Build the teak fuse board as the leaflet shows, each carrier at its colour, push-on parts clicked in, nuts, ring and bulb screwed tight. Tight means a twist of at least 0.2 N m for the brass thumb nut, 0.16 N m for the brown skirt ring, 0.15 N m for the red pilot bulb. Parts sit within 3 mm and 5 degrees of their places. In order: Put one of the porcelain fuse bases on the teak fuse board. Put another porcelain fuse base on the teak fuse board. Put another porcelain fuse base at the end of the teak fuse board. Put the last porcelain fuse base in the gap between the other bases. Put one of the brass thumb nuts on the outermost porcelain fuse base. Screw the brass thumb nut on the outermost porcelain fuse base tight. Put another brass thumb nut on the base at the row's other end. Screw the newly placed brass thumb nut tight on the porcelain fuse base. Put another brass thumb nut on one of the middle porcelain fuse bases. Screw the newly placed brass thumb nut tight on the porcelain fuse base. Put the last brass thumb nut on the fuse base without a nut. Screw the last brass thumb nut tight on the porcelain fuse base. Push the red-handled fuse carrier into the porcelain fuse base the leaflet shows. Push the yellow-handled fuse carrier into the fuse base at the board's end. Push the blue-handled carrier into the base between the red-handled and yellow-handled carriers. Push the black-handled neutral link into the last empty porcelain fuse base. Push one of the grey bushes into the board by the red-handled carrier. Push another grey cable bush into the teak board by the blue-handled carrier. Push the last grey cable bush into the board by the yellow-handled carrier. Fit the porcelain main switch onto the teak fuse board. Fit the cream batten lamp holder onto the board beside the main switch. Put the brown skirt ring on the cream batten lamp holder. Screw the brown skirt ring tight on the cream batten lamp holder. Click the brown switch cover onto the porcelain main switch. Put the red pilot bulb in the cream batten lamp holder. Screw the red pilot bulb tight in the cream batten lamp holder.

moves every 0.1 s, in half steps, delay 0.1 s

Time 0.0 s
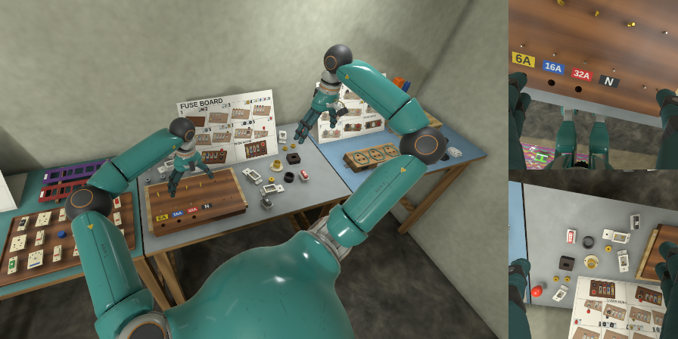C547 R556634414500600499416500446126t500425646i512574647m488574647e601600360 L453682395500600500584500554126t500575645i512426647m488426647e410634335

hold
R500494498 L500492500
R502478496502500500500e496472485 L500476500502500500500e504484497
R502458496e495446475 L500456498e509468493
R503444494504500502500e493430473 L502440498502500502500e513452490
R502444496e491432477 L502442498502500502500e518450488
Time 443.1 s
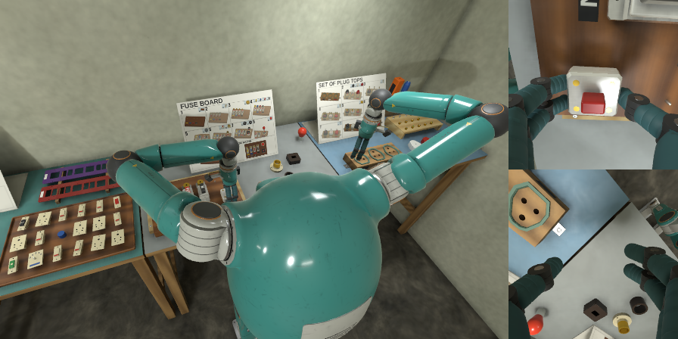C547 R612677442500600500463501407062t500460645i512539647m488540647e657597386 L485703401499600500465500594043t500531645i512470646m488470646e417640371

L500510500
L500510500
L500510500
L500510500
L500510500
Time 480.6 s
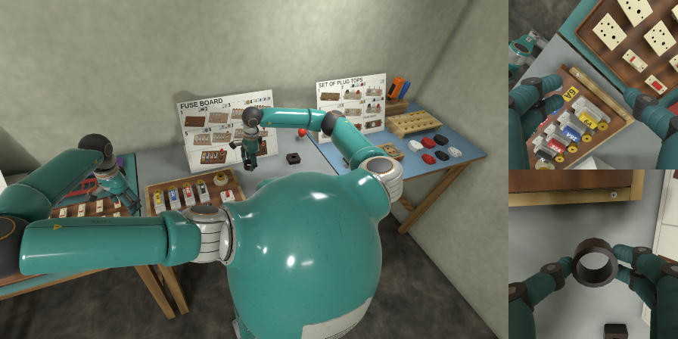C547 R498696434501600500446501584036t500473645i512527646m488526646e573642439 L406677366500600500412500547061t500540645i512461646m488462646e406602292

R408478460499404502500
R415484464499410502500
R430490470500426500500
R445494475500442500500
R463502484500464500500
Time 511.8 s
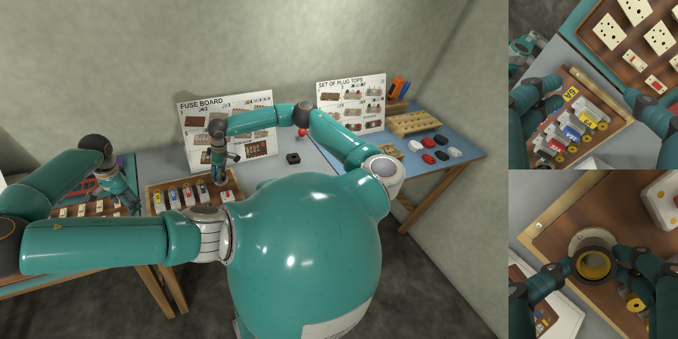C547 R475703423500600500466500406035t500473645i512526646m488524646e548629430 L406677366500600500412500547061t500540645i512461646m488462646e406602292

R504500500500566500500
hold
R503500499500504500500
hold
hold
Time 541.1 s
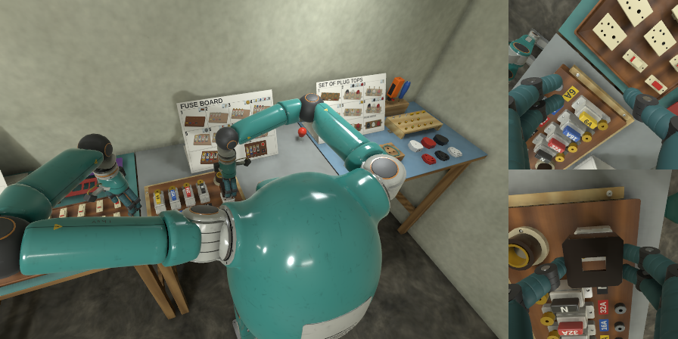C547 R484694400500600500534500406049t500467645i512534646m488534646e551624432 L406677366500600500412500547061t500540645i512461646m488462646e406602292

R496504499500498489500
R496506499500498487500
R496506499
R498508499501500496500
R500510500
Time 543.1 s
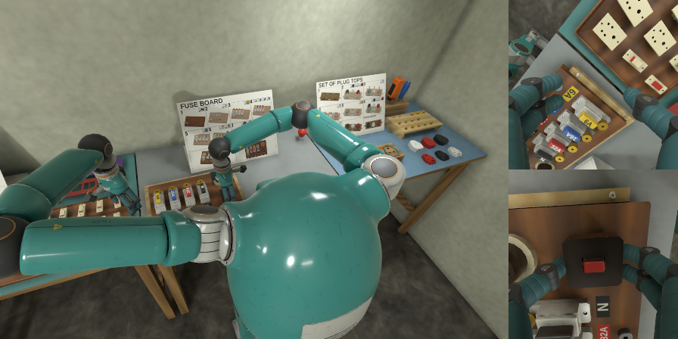C547 R483703400508600501535498406049t500467645i512534646m488534646e545629429 L406677366500600500412500547061t500540645i512461646m488462646e406602292

R500512500
R500512500
R500510500
R500512500
R500516500
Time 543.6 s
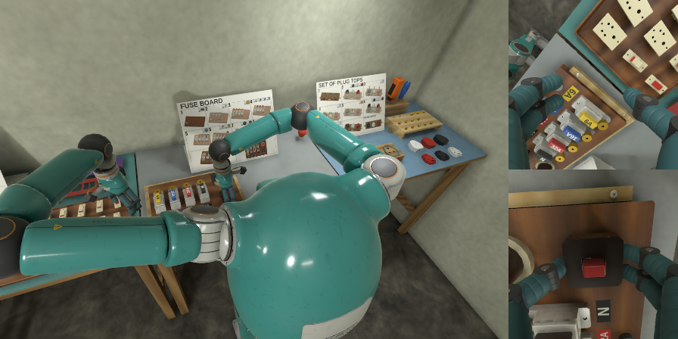C547 R483705400508600501535498406049t500467645i512533646m488533646e545630429 L406677366500600500412499547061t500540645i512461646m488462646e406602292

R502520501
R502524501
R501526503t500535486m500472492
R499500502
hold
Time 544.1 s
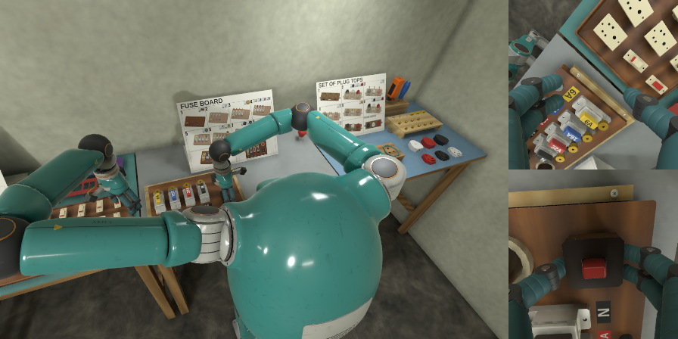C547 R483706400508600501535498406049t500467644i512534646m488534646e545630429 L406677366500600500412500547061t500540645i512461646m488462646e406603293

hold
L500498500
hold
hold
Rt500525493i500479496m500480496
R502500501t500507498i500494499m500494499
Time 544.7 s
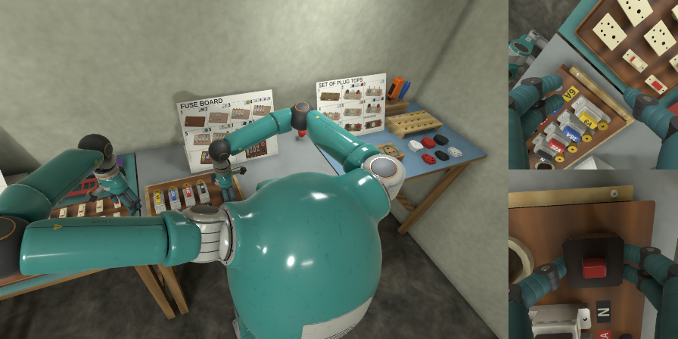C547 R483706400508600501535498406049t500467645i512534646m488534646e545630429 L406677366500600500412499547061t500540645i512461646m488462646e406602292

Rt500499500i500501500m500501500
R500498500t500498500i500502500m500502500
R500482500t500497500i500503500m500503500
R503464503t500496500i500504500m500504500
R516450521500508500500t500493500i500506500m500506500
R535450543500516500500i500504500m500504500
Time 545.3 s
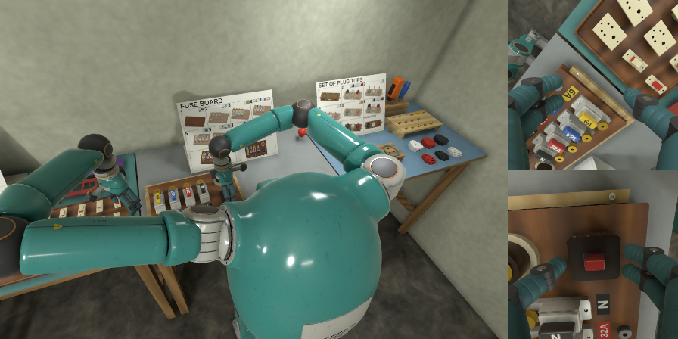C547 R484700401508600501535498406058t500463645i512538646m488538646e546628429 L406677366500600500412500547061t500540645i512461646m488462646e406602292

R556460568499526502500t500496501
R572472589499532502500t500500501i500500501m500500501
R581484596499536502500t500506500i500496500m500496500
R581490596499536502500t500503500i500497500m500497500
R581494598499536502500t500507499i500494499m500494499
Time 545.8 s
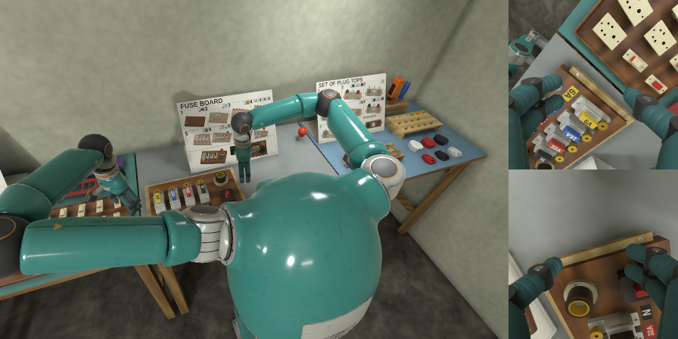C547 R501692422506600499508498400062t500461645i512540647m488540646e567622438 L406677366500600500412500547061t500540645i512461646m488462646e406602292

R581494598500536500500t500499500i500499500m500499500
R581494598502534501500
R581496598502534501500
R583496599502536501500
R581494596502536501500
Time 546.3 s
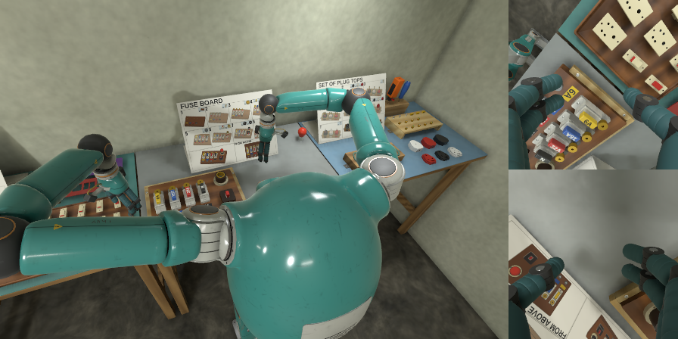C547 R522691448504600497475499403059t500461645i512538646m488538646e592621441 L406677366500600500412500547061t500540645i512461646m488462646e406602292

R580494596502536501500
R580494596502536501500
R580494596502536501500
R581494598504534501500
R583496599504536501500
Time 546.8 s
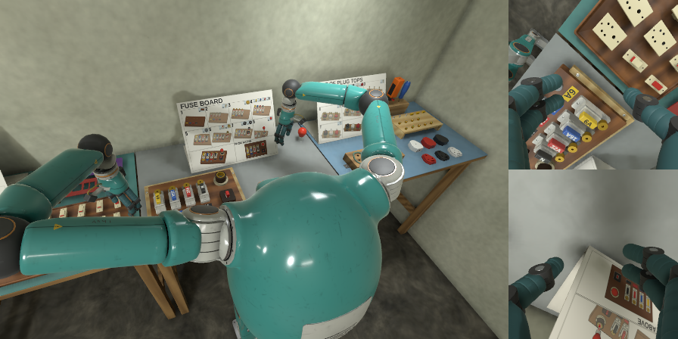C547 R544689474502600497444499417059t500461645i512538646m488538646e606621439 L406677366500600500412500547061t500540645i512461646m488462646e406602292

R581496596504536501500
R577496592503534499500
R572500587503532499500
R557504570503526499500
R544504553503520499500
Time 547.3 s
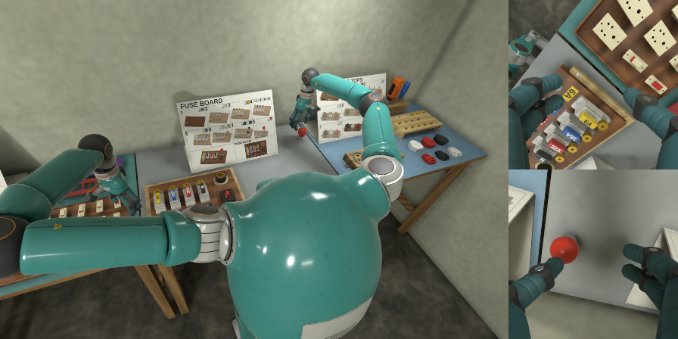C547 R566689501501600499420500440060t500461645i512538646m488538646e606624439 L406677366500600500412500547061t500540645i512461646m488462646e406602293

R529506536503512499500
R521510525502508501500
R512510515502506501500
R507506509
R502504505
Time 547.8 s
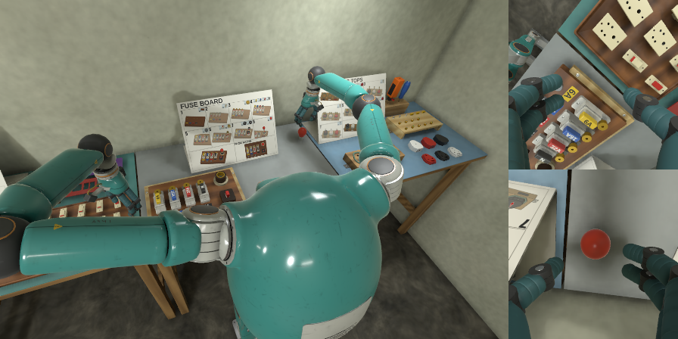C547 R571690507500600499416500446060t500461645i512538646m488538646e602626440 L406677366500600500412500547061t500540645i512461646m488462646e406602293

hold
hold
hold
R498510499
R496522499
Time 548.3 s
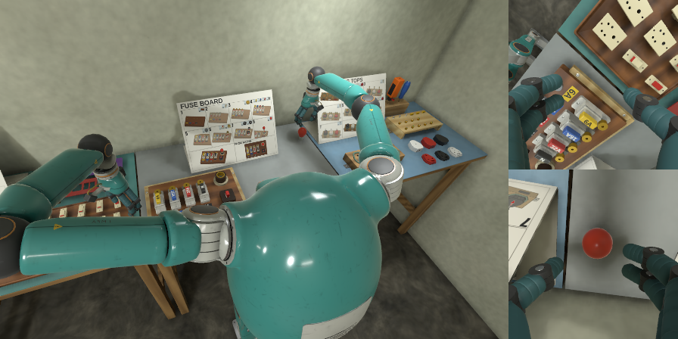C547 R571691508500600500416500446060t500461645i512538646m488538646e602627440 L406677366500600500412500547061t500540645i512461646m488462646e406602292

R494540500
R496552500
R498552499
R500542500
R500526500
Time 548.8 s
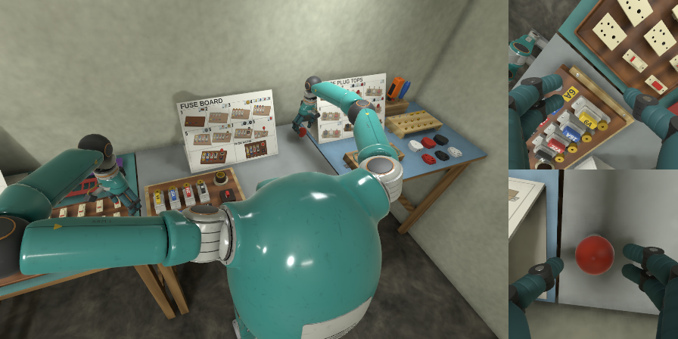C547 R570703508500600500416500446060t500461645i512538646m488538646e600633440 L406677366500600500412500547061t500540645i512461646m488462646e406602293

R500518500
hold
hold
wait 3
R500500500t500505500i500495500m500495500
R500502500
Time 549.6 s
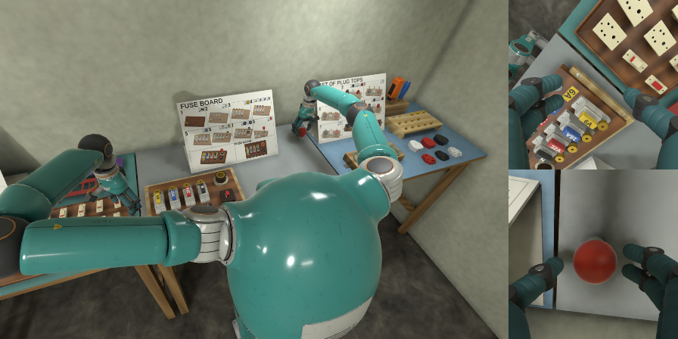C547 R570705508500600500416500446059t500461645i512538646m488538646e600634440 L406677366500600500412500547061t500540645i512461646m488462646e406602293

Ri500495500
Rt500505500i500495500m500495500
Rt500505500i500495500m500495500
Ri500495500
Rt500505500i500495500m500495500
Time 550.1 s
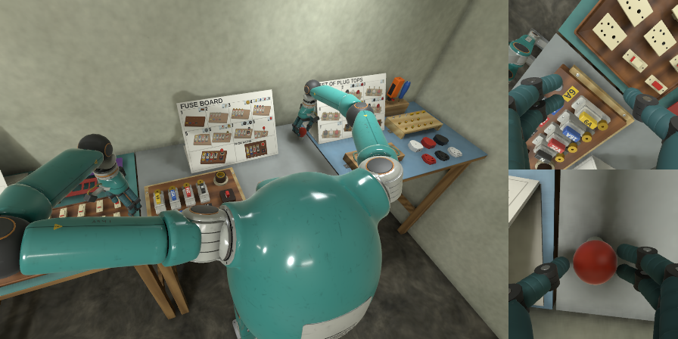C547 R570706508500600500416500446044t500468645i512530646m488530646e600634440 L406677366500600500412500547061t500540645i512461646m488462646e406602293

Rt500505500i500495500m500495500
Ri500495500
Rt500499500i500501500m500496500
Rt500504499i500497499m500498499
Rt500511497i500492498m500494498
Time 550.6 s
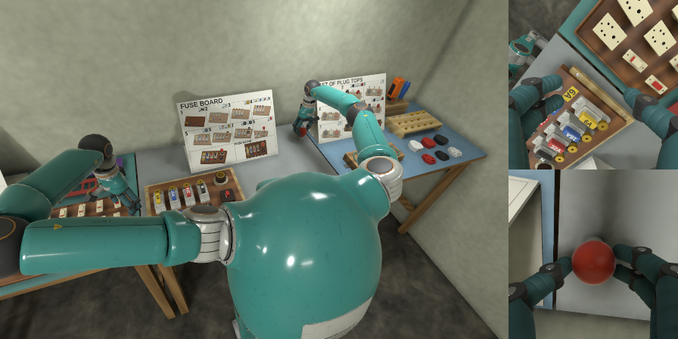C547 R570706508500600500416500446038t500471646i512527647m488526647e600634440 L406677366500600500412500547061t500540645i512461646m488462646e406602293

Rt500517495i500488497m500490497
Rt500517495i500487497m500489497
Rm500488497
Ri500486496
hold
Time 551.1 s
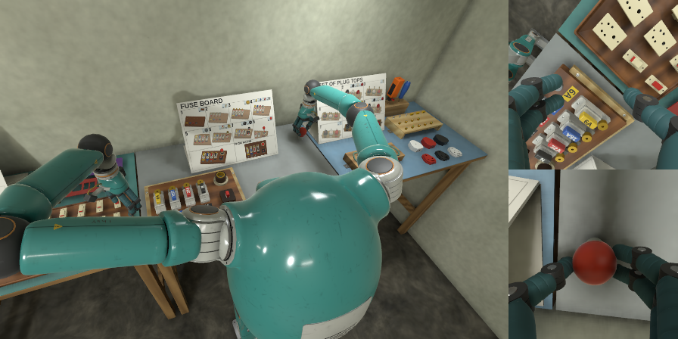C547 R570706508500600500416500446035t500473645i512526646m488525646e600634440 L406677366500600500412500547061t500540645i512461646m488462646e406602293

R500498500
R500490500
R499478497502498501500
R492466486500482500500
R486462474500462500500
R474466454500432500500e540466491
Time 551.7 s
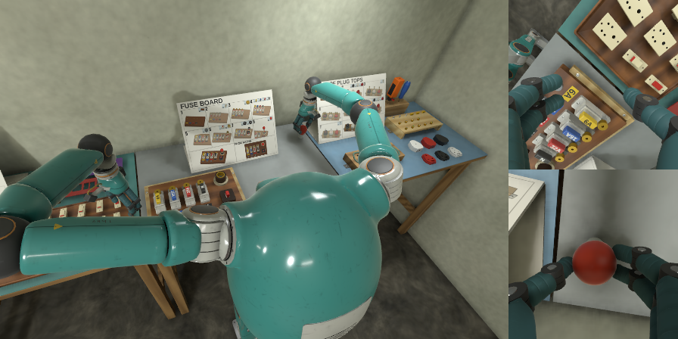C547 R569700506500600500421500439035t500473645i512526646m488525646e602632440 L406677366500600500412500547061t500540645i512461646m488462646e406602293

R464472435498406499500e543466488
R459478427498396499500
R458486423498394499500
R456486424498392499500
R456488424498392499500
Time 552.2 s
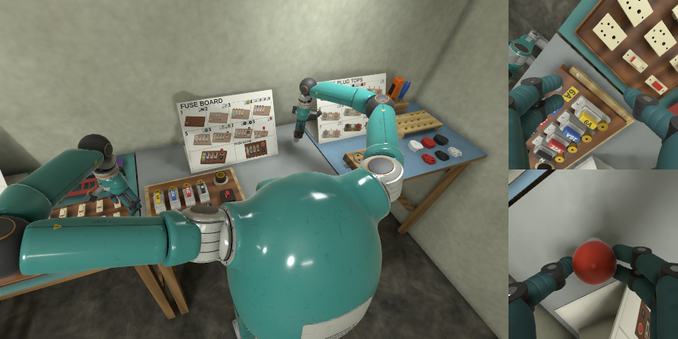C547 R558694486500600501507501400035t500473645i512526646m488525646e614624437 L406677366500600500412500547061t500540645i512461646m488462646e406602293

R456488424498394499500
R455490426498394499500
R453492427497394501500
R450492428497394501500e489492502
R445490430498392499500
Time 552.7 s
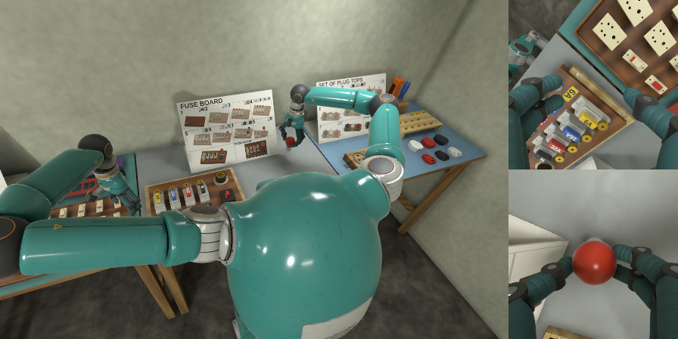C547 R547691468500600500582500443035t500473645i512526646m488525646e615623436 L406677366500600500412500547061t500540645i512461646m488462646e406602293

R442490433498394499500
R438492437498394499500
R434490441500392500500
R433490445500392500500
R430490448498394499500
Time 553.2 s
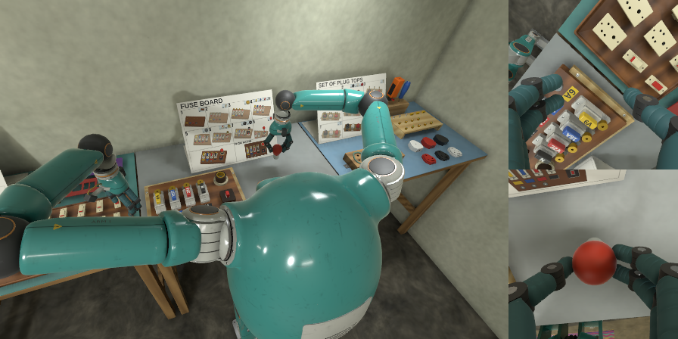C547 R531688450500600500592500539035t500473645i512526646m488525646e606622439 L406677366500600500412500547061t500540645i512461646m488462646e406602293

R426490451498394499500e433496509
R425490455499394502500
R422492458499392502500
R420492464500394500500
R417490465500392500500
